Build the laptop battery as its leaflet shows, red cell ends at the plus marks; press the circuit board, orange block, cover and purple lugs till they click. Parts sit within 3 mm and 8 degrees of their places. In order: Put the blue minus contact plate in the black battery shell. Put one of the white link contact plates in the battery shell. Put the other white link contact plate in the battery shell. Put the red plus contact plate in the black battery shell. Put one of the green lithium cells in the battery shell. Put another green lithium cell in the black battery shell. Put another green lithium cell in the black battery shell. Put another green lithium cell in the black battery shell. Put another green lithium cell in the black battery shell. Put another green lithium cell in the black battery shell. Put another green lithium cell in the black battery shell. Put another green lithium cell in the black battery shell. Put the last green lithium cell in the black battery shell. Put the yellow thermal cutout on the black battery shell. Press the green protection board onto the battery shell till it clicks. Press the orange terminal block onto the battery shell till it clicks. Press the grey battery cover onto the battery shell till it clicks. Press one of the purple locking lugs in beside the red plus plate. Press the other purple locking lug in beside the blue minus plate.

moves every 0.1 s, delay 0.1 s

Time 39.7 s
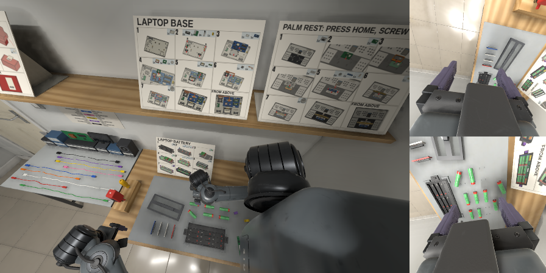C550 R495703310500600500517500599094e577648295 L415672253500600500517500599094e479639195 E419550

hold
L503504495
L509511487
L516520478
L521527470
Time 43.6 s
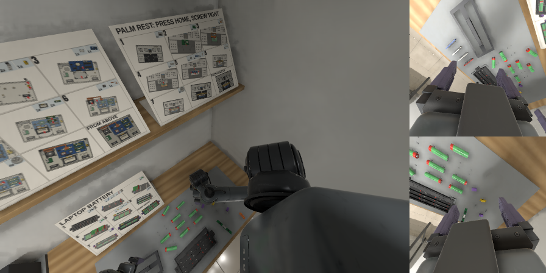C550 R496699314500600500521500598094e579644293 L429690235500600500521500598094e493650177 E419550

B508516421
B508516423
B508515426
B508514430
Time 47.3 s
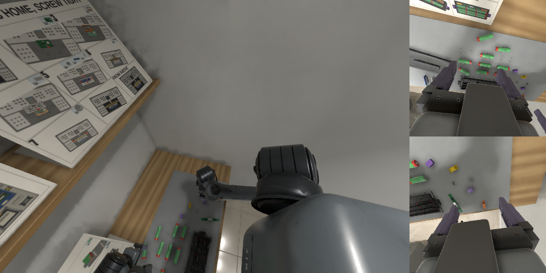C551 R499701314500600500525500597094e579646292 L428692238500600500525500597094e492652176 E430553

E644533
E653535
E652534
E642532
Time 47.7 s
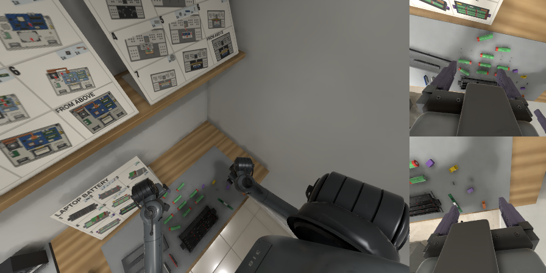C559 R543703300500600500572500569094e600647239 L444693272500600500572500569094e465653186 E461560

E622527
E595521
E562514
hold
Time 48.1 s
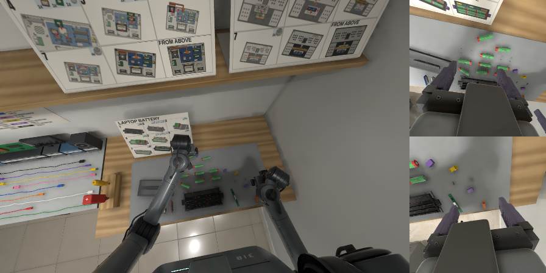C567 R573698268500600500599500516094e585643185 L475689301500600500599500516094e444648218 E496568

hold
hold
hold
hold
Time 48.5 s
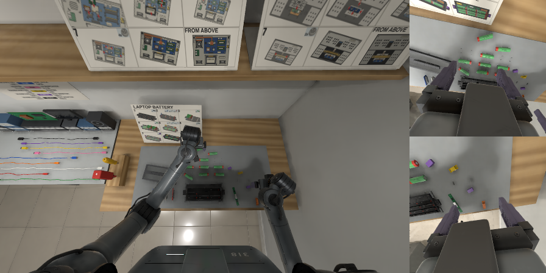C569 R577697256500600500600500500094e576642173 L486688305500600500600500500094e442648228 E500569

hold
L499501498
L493505490
L486511480
L479518469
L474522461
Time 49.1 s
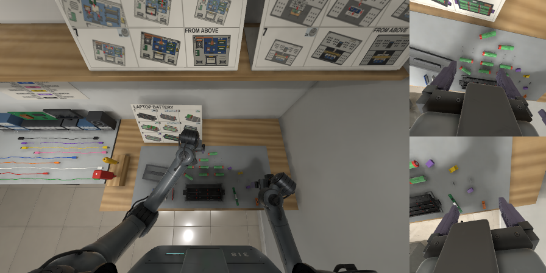C569 R577697256500600500600500500094e576642173 L483690301500600500600500500094e439649223 E500569

L470524456
L469525455500499500500
L469525455
L470525455
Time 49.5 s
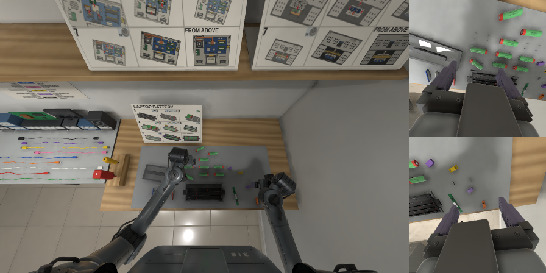C569 R577697256500600500600500500094e576642173 L470701282500600500600500500094e430650202 E500569

L471524457
L474522462
L478518468
L483514475
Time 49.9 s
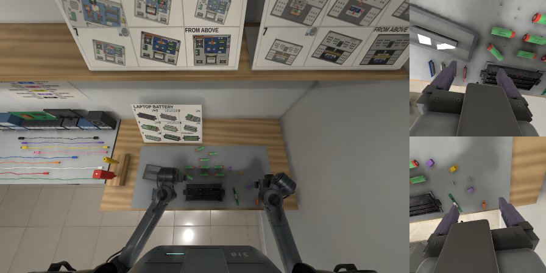C569 R577697256500600500600500500094e576642173 L456712262500600500600500501094e428644176 E500569

L488509483500499501500
L492506489
hold
hold
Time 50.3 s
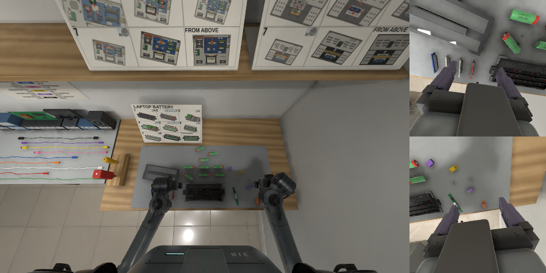C569 R577697256500600500600500500094e576642173 L452716255500600500600500501094e429642170 E500569

L501500500
hold
hold
hold
hold
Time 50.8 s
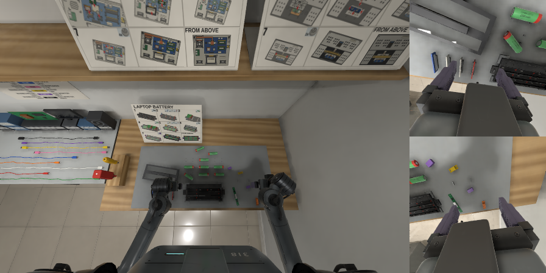C569 R577697256500600500600500500094e576642173 L452716255500600500600500501094e429642170 E500569

Le498499498
Le496498497
L499500500
Le498500500
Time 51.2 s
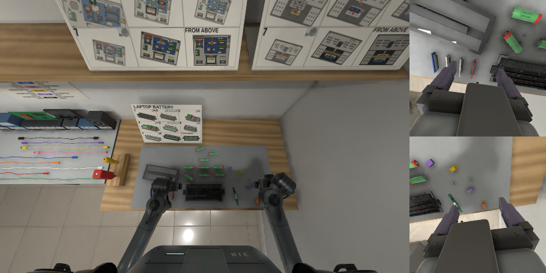C569 R577698256500600500600500500094e576642173 L451716255499600500600501501094e427641170 E500569

Le498501501
Le498501502
Le498501504
R500503501500497500500 L499498500500500499460e499502504
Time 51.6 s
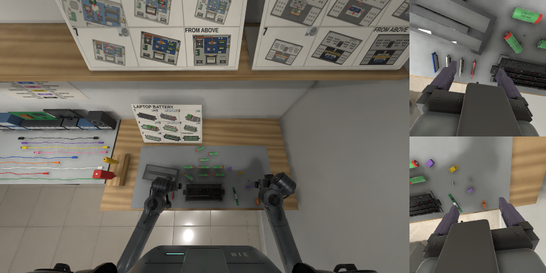C569 R577697256500600500600500500094e576642173 L452716255499600500600501501094e427641170 E500569

R501512503500488500500 L494491498500500499460
R500521506500479500500 L481487493499500500460
R500528507500475500500 L465494488499500500460
R502531508500473500500 L455502484500500500460
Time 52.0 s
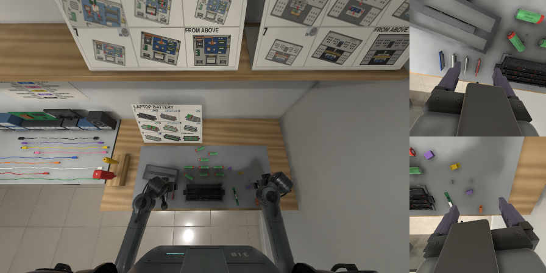C569 R577704258500600500597500522094e568644174 L446712253500600500600500501068e429641168 E500569

R501529507500472500500 L452505484500500500461
R500523506501472499500 L455505486
R501515504501474499500 L464505488
R501509502500479500500 L472503491500501501500
